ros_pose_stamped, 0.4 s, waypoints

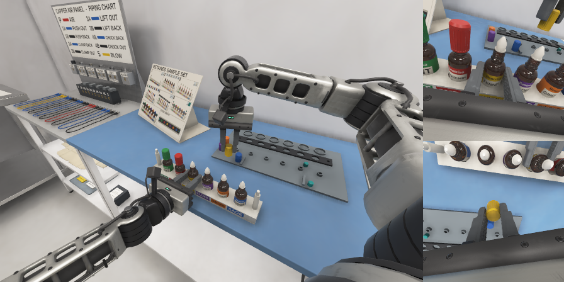R 420 -322 135, 0 -1 -100, 70 72 0, 22. L 457 -216 46, 42 -89 -17, -90 -43 0, 32. Base. Camera 113 -50 422, 69 -47 -55, -57 -82 0
right_pose: {position: {x: 0.4196, y: -0.3221, z: 0.1346}, orientation: {x: 0.375, y: 0.927, z: -0.002, w: 0.001}}
right_gripper: {position: 0.0220}
left_pose: {position: {x: 0.4568, y: -0.2161, z: 0.0458}, orientation: {x: 0.646, y: -0.411, z: 0.543, w: 0.344}}
left_gripper: {position: 0.0316}
base: {forward: 0.0000, left: 0.0000, turn_left: 0.000}

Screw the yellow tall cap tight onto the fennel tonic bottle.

right_pose: {position: {x: 0.4455, y: -0.2556, z: 0.1440}, orientation: {x: -0.003, y: 1.000, z: 0.001, w: 0.002}}
right_gripper: {position: 0.0000}
left_pose: {position: {x: 0.4568, y: -0.2159, z: 0.0457}, orientation: {x: 0.646, y: -0.411, z: 0.543, w: 0.344}}
left_gripper: {position: 0.0000}
